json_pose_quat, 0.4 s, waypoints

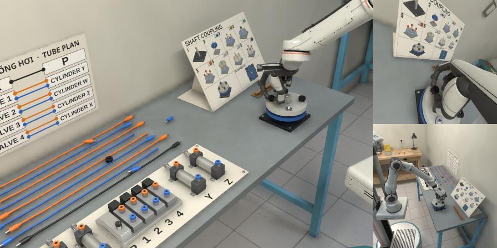R 596 125 78, 0 0 -100, 92 -40 0, 2, tips 11 49 155, 38 81 156, 9 64 98, -14 59 88, -31 58 79. Base. Camera -411 1035 880, 73 -39 -56, -50 -87 -4
{"arm": {"position": [0.596, 0.125, 0.078], "rotation": [0.000, -0.837, -0.547, 0.001], "gripper": 0.002, "thumb": [0.011, 0.049, 0.155], "index": [0.038, 0.081, 0.156], "middle": [0.009, 0.064, 0.098], "ring": [-0.014, 0.059, 0.088], "little": [-0.031, 0.058, 0.079]}, "base": [0.000, 0.000, 0.000]}

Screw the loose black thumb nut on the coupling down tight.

{"arm": {"position": [0.596, 0.125, 0.077], "gripper": 0.000, "thumb": [0.022, 0.053, 0.152], "index": [0.030, 0.078, 0.152], "middle": [0.009, 0.064, 0.099], "ring": [-0.014, 0.059, 0.089], "little": [-0.030, 0.058, 0.078]}}
